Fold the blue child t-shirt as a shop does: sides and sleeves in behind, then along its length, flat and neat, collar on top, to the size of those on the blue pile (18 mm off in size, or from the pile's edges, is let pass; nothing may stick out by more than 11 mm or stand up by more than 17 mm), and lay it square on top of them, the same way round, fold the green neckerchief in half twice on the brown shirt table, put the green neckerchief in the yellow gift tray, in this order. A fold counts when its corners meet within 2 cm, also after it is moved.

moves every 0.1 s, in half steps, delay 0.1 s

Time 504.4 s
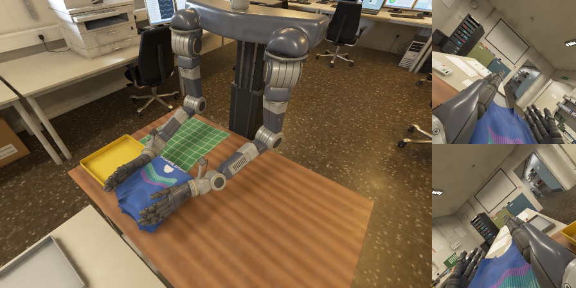C542 R433652361543507410413477457030t556604574i527644596m505653602r482645597l460624583e473646484 L444652352401507514515523596030t556396574i527357597m504346602r482355598l461377585e557646419

hold
hold
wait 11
R497500504 L504498501
R495498505 L507498497
R493496509 L511496494
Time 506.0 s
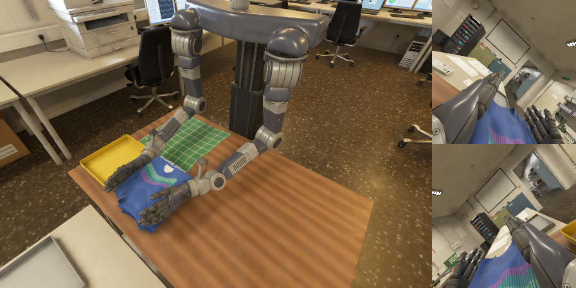C542 R433652361543507410413478457030t556604574i527644596m505653602r482645597l460624583e473646484 L444652352401507513515522596030t556396574i527357597m504346602r482355598l461377585e557646419

R490496513 L513494492
R486496514 L516494490
R486494514 L518496489
R486494514 L516494488
R488494512 L516494488
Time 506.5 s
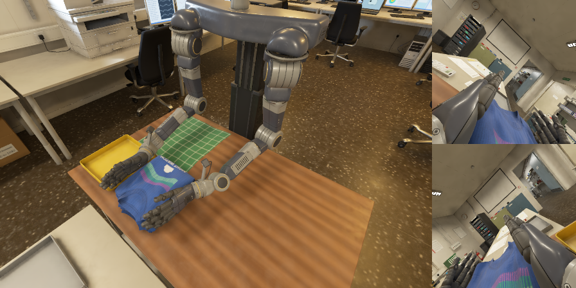C542 R429651364543507410413478457030t556604574i527644596m505653602r482645597l460624583e474646484 L448651348401507513514522596030t556396574i527357597m504346602r482355598l461377585e556646421

R488492512502500502500 L514492490498502498500
R488492512505500505500 L513492492497502493500
R490492513509498509500 L513490494493504491500
R492490511510496512500 L513488494490504486500
R490488511514494516500 L513488496489504482500
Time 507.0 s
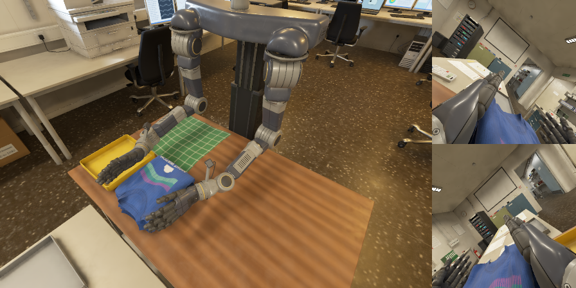C542 R426649367544514411415475454030t556604574i527644596m505653602r482645597l460624583e474646484 L452649346402515515519525595030t556396574i527357597m504346602r482355598l461377585e556646422

R490486511517494519500 L513486496487506480500
R492486513519496521500 L513486494485506477500
R492484513519496523500 L511486494484506475500
R492484511518494525500 L511484496482506473500
R493484509520494525500 L511484496480504473500
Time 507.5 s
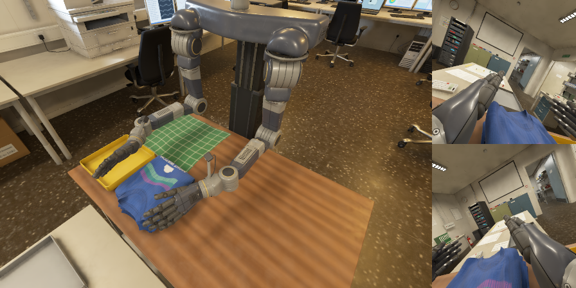C542 R423646370543538418423467445030t556604574i527644596m505653602r482645597l460624583e474646482 L455646344409538517530533590030t556396574i527357597m504346602r482355598l460377585e556646420

R492486511521496524500 L513486496482504475500
R492486511519496523500 L511486496483504477500
R493484509517496521500 L511484494483504477500
R493484509517498519500 L511484496485504477500
R491486509518498517500 L509484495487504478500
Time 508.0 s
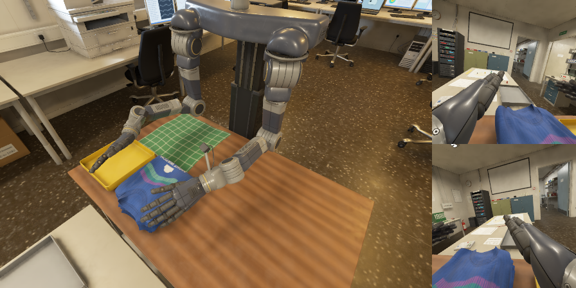C542 R420644373536558427432463437030t556604574i527644596m505653602r482645597l460624583e472647480 L458644343419558513540538583030t556396574i527357597m504346602r482355598l461377585e556647417

R491484509518496517500 L509484493489504478500
R489482506520496517500 L509484491491504478500
R489480506520496515500 L507480491490504476500
R487480506522496516500 L507480491490506474500e499494443
R487480506524496516500 L508478489490506472500
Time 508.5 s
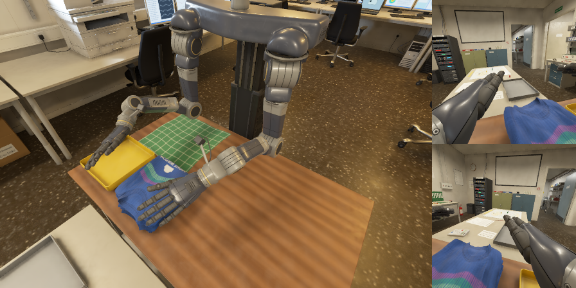C542 R416639375527577442441466427030t556604574i527644596m505653602r482645597l460624583e466646472 L461639340437577509553535578030t556396574i527357597m504346602r482355598l461377585e555646405

R487478504524496516500 L510478487490506472500
R485478504524496516500 L508478489490506472500
R485478504525494518500 L508478489490506472500
R487478504525494518500 L506478491490508472500
R487478504523494518500e471484455 L506478491490508474500
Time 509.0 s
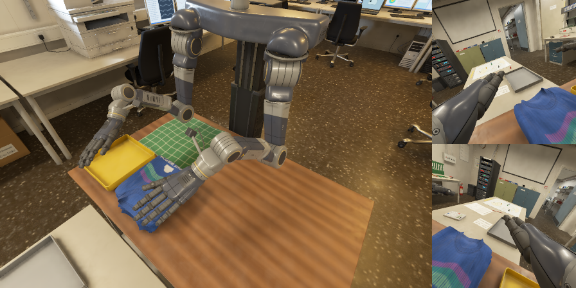C542 R412634377515591462449475418030t556604574i527644596m505653602r482645597l460624583e457643461 L464634336460591505565525572030t556396574i527357597m504346602r482355598l460377585e553642387

R487480504522492516500 L508480489490508474500
R489480502522492516500 L507482491490508476500
R489482502520494515500 L505482493489508478500
R489484502518494515500 L503484492489508480500
R491486503514494512500 L503486494491508482500
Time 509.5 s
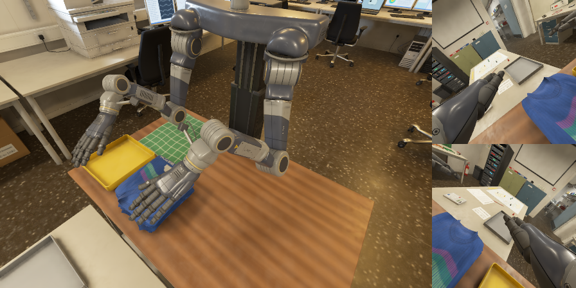C542 R408630378503598482457485411030t556604574i527644596m505653602r482645597l460624583e450639452 L466630333481598498575516564030t556396574i527357597m504346602r482355598l461377585e549635374

R493488503513494510500 L503488496492506485500
R495490503511496508500 L505490497494504487500
R498492502507498507500 L502492498497504491500
R498494502503498505500 L502496500499502496500
L502498502498502498500
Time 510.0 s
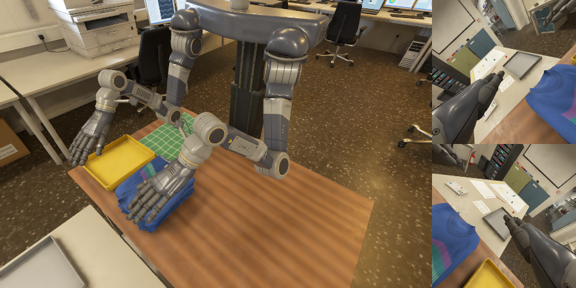C542 R406628378496599490461489408030t556604574i527644596m505653602r482645597l460624583e447637449 L467628331491599494579511561030t556396574i527357597m504346602r482355598l461377585e547631369

hold
hold
hold
L497504506500498502500
L494510511497496506500
L489518520494494509500
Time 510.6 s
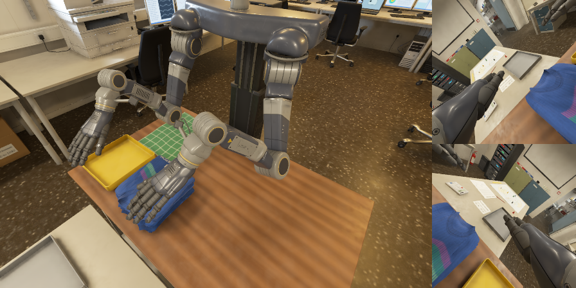C542 R406628378496599490462489408030t556604574i527644596m505653602r482645597l460624583e447636448 L467628331491599494579511561030t556396574i527357597m504346602r482355598l460377585e547631369

L484526526492492513500
L479532531492490515500
L477536533492488515500
L476542535490488515500
L476542535489490517500
